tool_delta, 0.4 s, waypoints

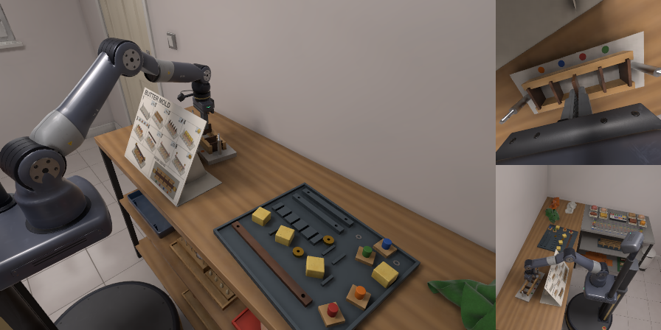R -187 555 1103, 0 100 0, -52 0 86, 5. Base. Camera 649, 0 57 82, 100 0 0

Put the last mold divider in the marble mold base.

R500500511500500500495 B500500500
